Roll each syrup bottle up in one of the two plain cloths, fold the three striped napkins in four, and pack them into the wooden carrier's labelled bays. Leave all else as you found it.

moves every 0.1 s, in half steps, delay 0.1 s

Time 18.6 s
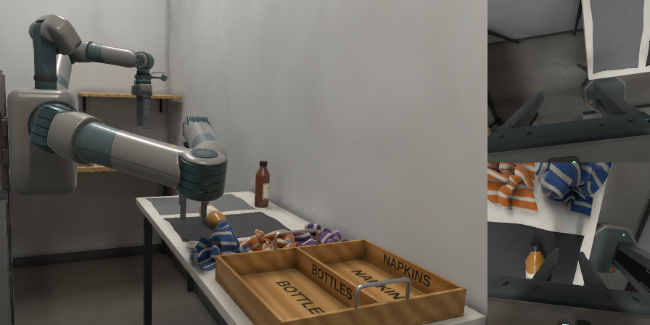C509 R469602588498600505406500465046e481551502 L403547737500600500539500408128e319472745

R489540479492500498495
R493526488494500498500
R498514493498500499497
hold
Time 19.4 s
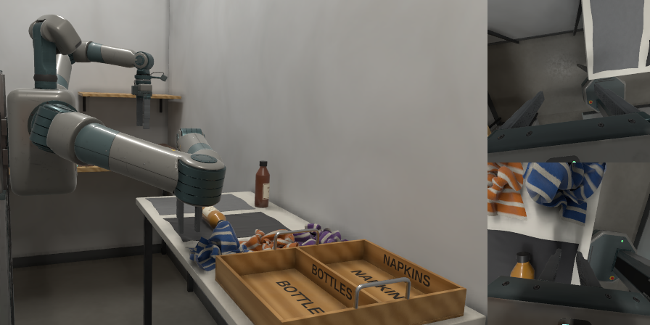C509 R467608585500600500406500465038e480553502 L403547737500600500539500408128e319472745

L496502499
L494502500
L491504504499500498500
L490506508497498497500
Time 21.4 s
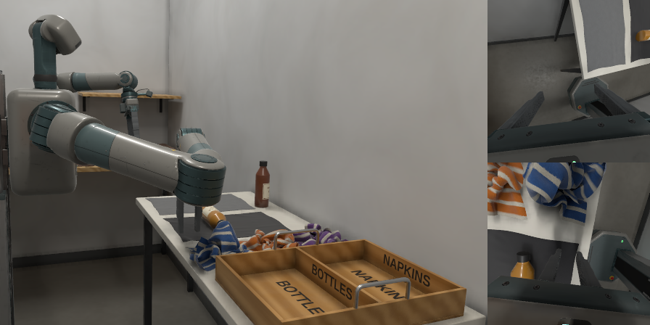C509 R467608585500600500406500465038e480553502 L394565739517595475531471410128e298507755

L526550457487520488500e519596524
L534546449487524488500e535594524
L541542445487526488500e546590522
L547540438487528486500e554588523
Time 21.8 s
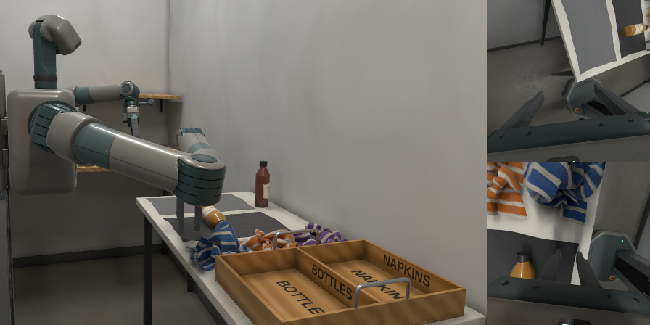C509 R467608585500600500406500465038e480553502 L399573732520592465518462409128e301523759

L549536432489530487500e565586521
L553530425491532487500e573572519
L556524420493536486500e587562517
L560518413495540486500e599556516
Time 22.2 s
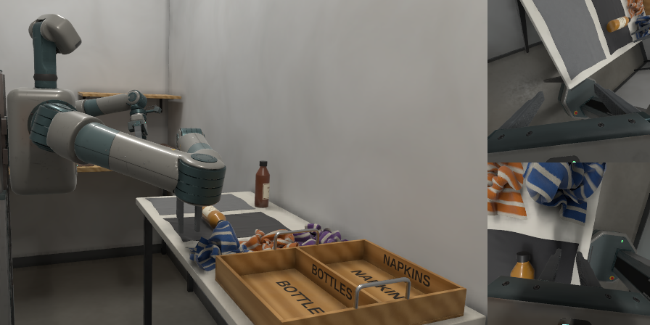C509 R467608585500600500406500465038e480553502 L409579719519587455496455411128e314540763

L559514410499540487500e606542514
L556510411501540488500e607532510
L552504412504540486500e608516506
L548500411506542487500e611508502
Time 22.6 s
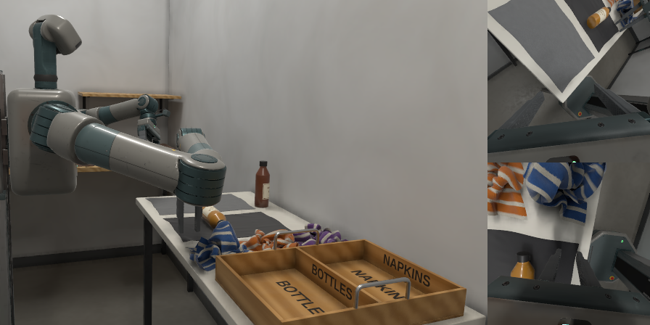C509 R467608585500600500406500465038e480553502 L419581705514586451472456415128e333546765

L543498414507542487500e615496497
L540496418511542489500e613488495
L535494422513540491500e612476490
L530494427515540491500e609470485
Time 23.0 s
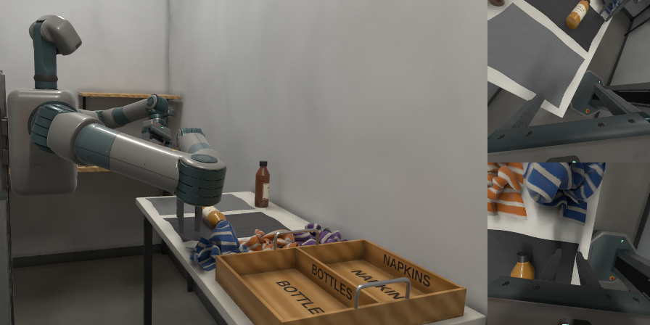C509 R467608585500600500406500465038e480553502 L427581690508588453449464422128e353545765

L526494432517540492500e606460482
L523494438519538491500e598454480
L519494445519536491500e591444476
L515494452521534491500e585440475
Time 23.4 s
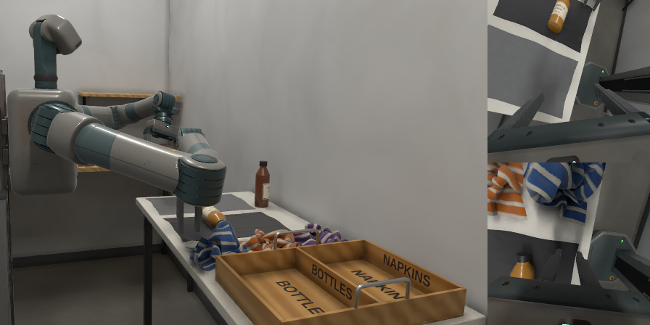C509 R467608585500600500406500465038e480553502 L431580681503592461432473432128e366540763

L511494457522532494500e577434473
L509496465522530494500e572438469
L508496471522528495500e564436469
L506496477522526495500e558438468
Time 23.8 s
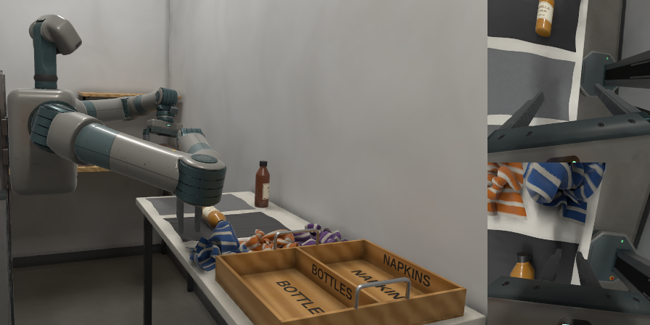C509 R467608585500600500406500465038e480553502 L434579673499597474418485444128e383526757

L505496481522524495500e552438468
L506496487520522495500e544442468
L504496491519520497500e539444469
L502496492518516496500e532450471
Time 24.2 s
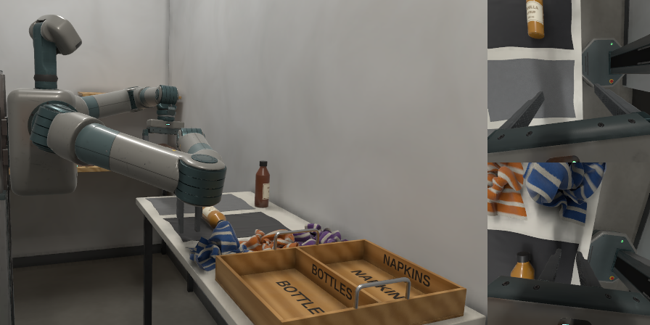C509 R467608585500600500406500465038e480553502 L435578671499599487411493455128e391516752

L502496494517514498500e530454473
L501498496515512498500e523458477
L502498501513510497500
L502498501511508499500e515472483
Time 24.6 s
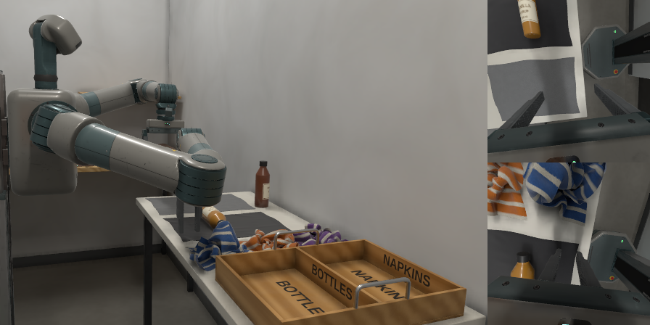C509 R467608585500600500406500465038e480553502 L435577670499600496408498461128e395509748

L500498500509506498500
L500498500
L498500499502504499500
hold
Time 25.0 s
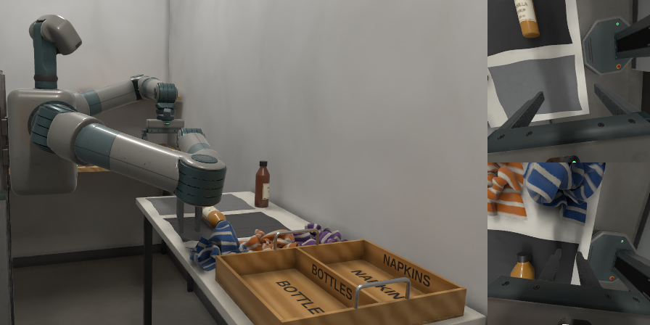C509 R467608585500600500406500465038e480553502 L436577670500600500407500464128e397506746

hold
L498502499500500500500
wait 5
L496502499
hold
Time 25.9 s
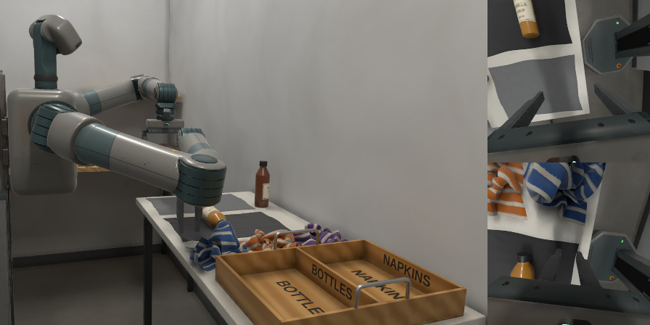C509 R467608585500600500406500465038e480553502 L436577670500600500406500465128e397506746

hold
hold
L506510479500500500482e521496483
L512522454500500500463e547498463
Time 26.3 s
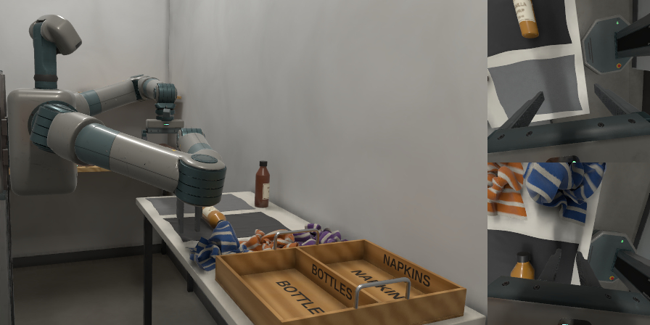C509 R467608585500600500406500465038e480553502 L436578670500600500407500465111e398506745

L521534427
L525544412500500500482
L528552402
L529556398500500500482
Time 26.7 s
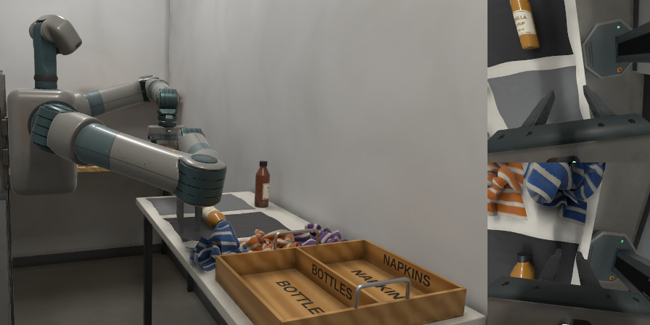C509 R467608585500600500406500465038e480553502 L439583658500600500407500465073e407507738

L528558400
L526560410501500498487
L521558427e557528434
L517554442
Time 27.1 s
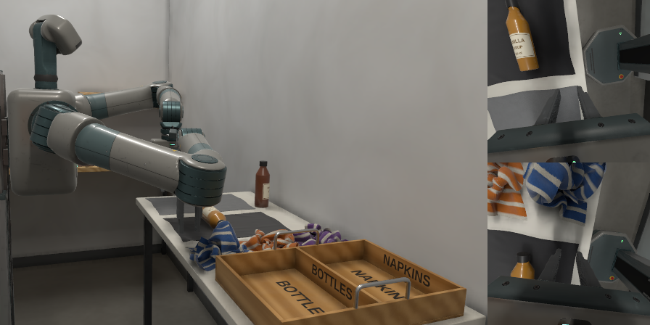C509 R467608585500600500406500465038e480553502 L445593642499600501407500464042e422512724

L513554458498500499500
L509554467498500499497
L509554475
L506550479
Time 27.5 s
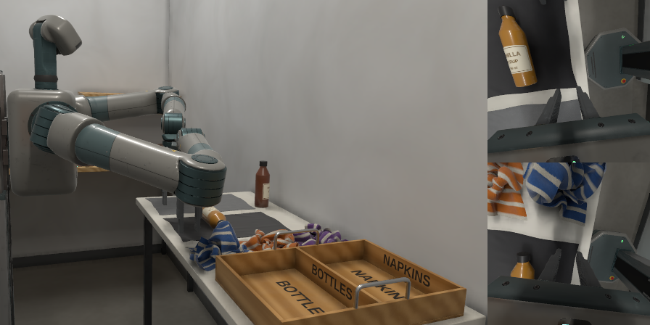C509 R467608585500600500406500465038e480553502 L448603634499600500407500464039e430519715

L506542487
L503534490
L502522494
hold
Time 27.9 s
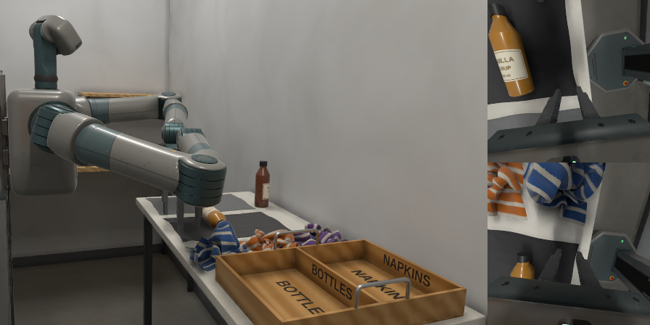C509 R467608585500600500406500465038e480553502 L449609632500600500407500464039e432523713

hold
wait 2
R500506500 L498504501
R501510502 L499506502
R503516503 L501510502
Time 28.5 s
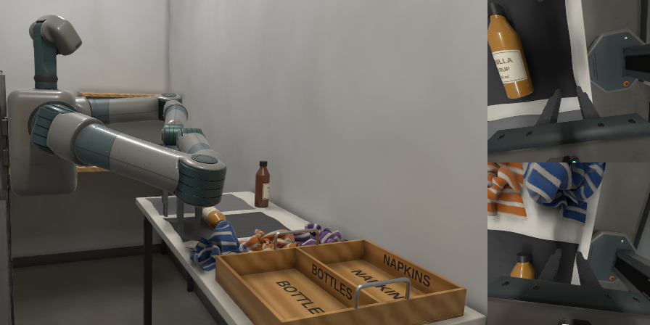C509 R467608585500600500406500465038e480553502 L449610632500600500407500464039e432524713

R505518503 L503512503
R505518503 L503512503
R503514503 L501510502
R501508502
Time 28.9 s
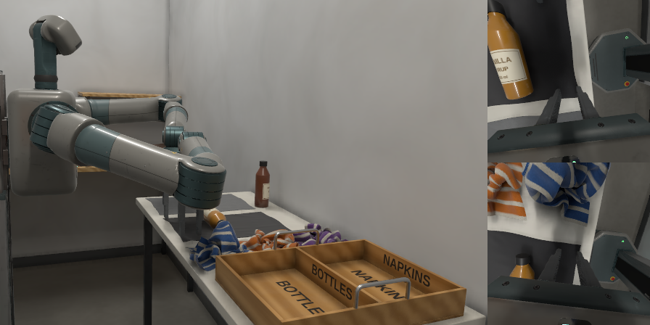C509 R468612585500600500406500465038e480555502 L449612632500600500407500464039e432525713

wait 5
R498502501
hold
hold
R498502501 L498502499
R498504501 L498504499
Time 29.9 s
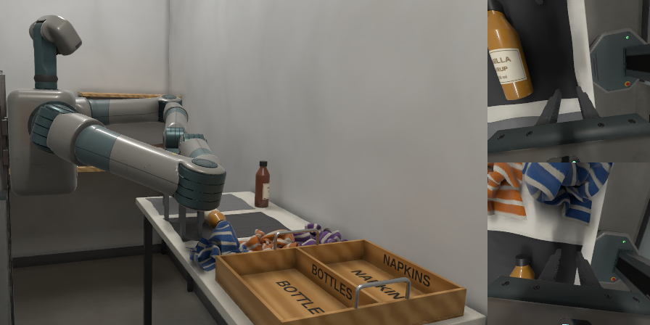C509 R469612585500600500406500465038e480555502 L449612632500600500407500464039e432525713

R498506499 L498506499
R498506499 L498508499
hold
hold
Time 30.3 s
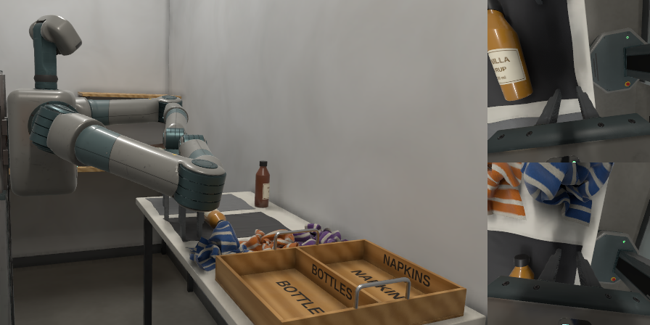C509 R468613585500600500406500465038e480556502 L449613632500600500407500464039e432526713

L499502502
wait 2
R500502500 L498504499500500500497
R500504500 L498506499500500500509
R498506499 L498508499
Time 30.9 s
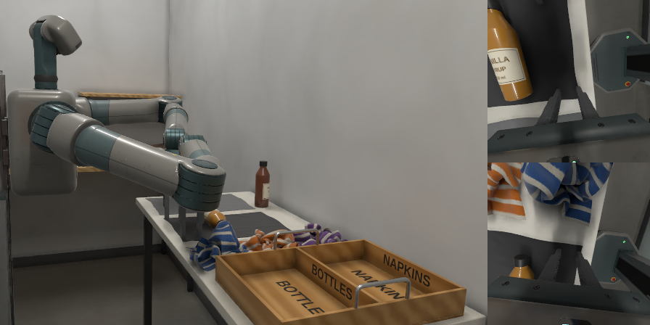C509 R469613585500600500406500465038e480556502 L450613632500600500407500464038e432526713

R498508501
hold
hold
R498506499
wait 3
R498504501
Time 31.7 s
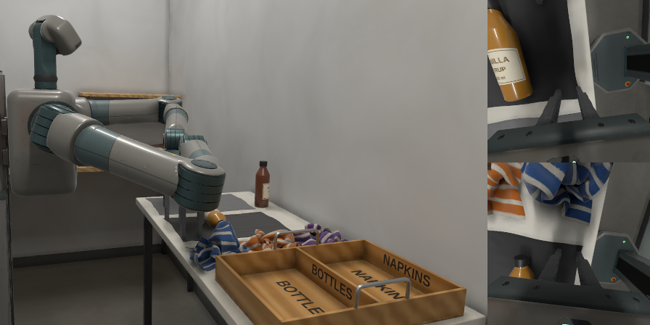C509 R468613585500600500406500465038e480556502 L450613632500600500407500464038e432526713

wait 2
R500506500500500500494 L498506501500500500495
R502506501 L501506502
R504504501500500500495 L503506503500500500494
R505504503 L505506503
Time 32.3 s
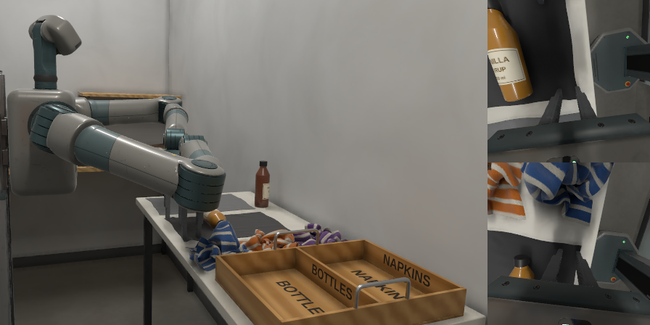C509 R469613586500600500407500465027e480556502 L450613633500600500407500464027e432526713

R507506504500500500495 L505506503500500500495
R507506504 L505508503
R506506502501500498495 L505506503501500498495
R506504502 L505508503
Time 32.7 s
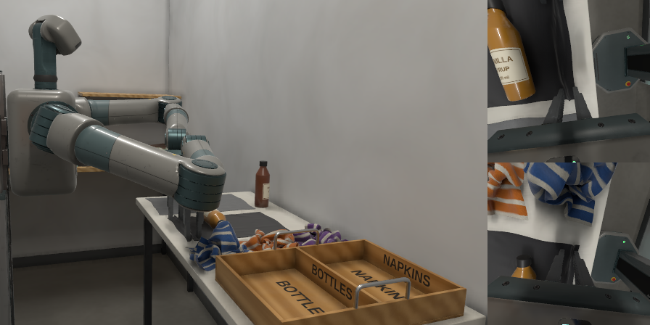C509 R470613586500600500407500465018e480556503 L451613633500600500407500464018e432527713

R506506502500500500495 L505508503500500500495
R507506504500500500500 L505506503
R507506504500500500494 L507506504500500500494
R509506504500500500494 L509506504500500500494
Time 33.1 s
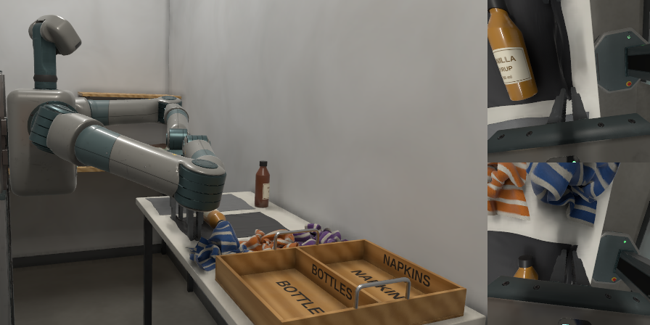C509 R471613587500600500407500464004e480556503 L452613633500600500407500464004e432527713

R510504503501500498495 L507508504500500500495
hold
R502506501
R500506500500500500500
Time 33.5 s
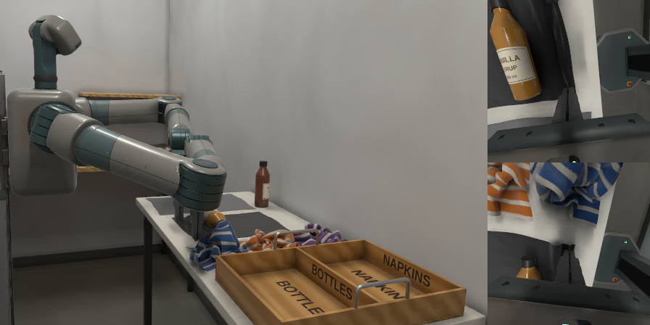C509 R472613587500600500407500464002e480556503 L453613634500600500407500464002e432527713

hold
hold
R503494503 L503496505
R507484504 L507484506
R513470506 L514470508
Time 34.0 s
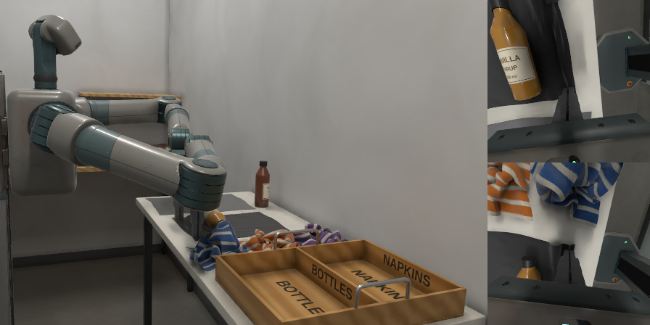C509 R473613587500600500407500464002e481555504 L454613634500600500407500464002e432526714

R517460507 L518460509
R523456508 L524456511
R526456511499500502500 L526456511499500502500
R532456513497500505500 L531458514499500504500
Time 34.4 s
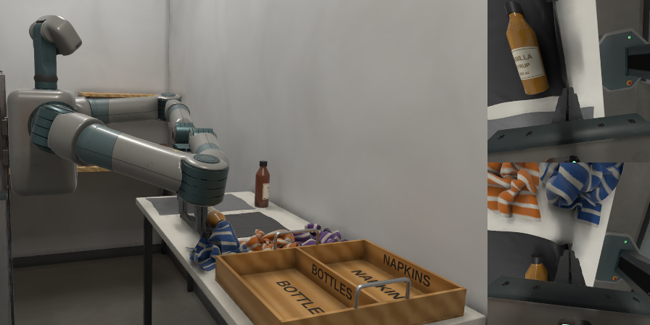C509 R476606588500600500407500464002e482552505 L458606636500600500407500464002e431522715

R536458514496500507500 L535460516498500508500
R540468515495500511500e516466525 L538468514497500510500
R539478517494500513500e517458523 L540478515494500513500
R539486517493500517500e518462534 L540486515493500519500
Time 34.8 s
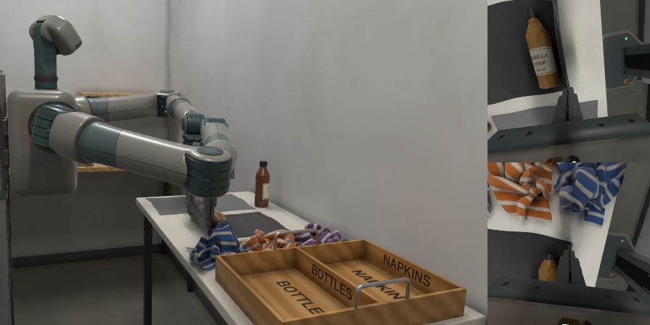C509 R483600591495600498407494464002e485546510 L464600638495600498407495464002e431520715

R539490517492500521500e518468540 L539490517492500523500
R540494515491500525500e518472542 L538494514491500525500
R538496514491500527500e518476548 L536496514491500525500
R536500514491500527500e518476550 L536500514491500527500
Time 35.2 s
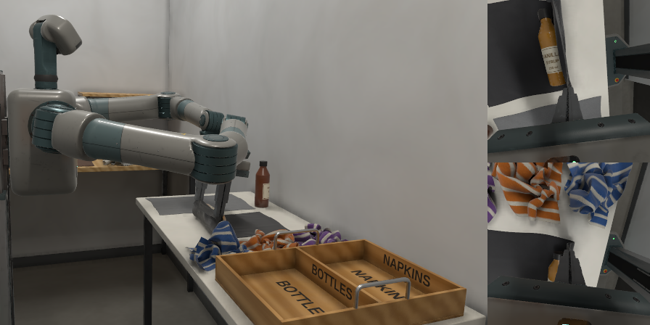C509 R489598593484598494408482465002e487542514 L470598640484598494408483465002e432523713

R534502513489500526500e518476557 L534502513489500526500
R532502513489500524500e518470558 L532504513489500526500
R530504512490500522500e516468558 L530506512491500525500
R528504512492500521500 L528506512492500523500
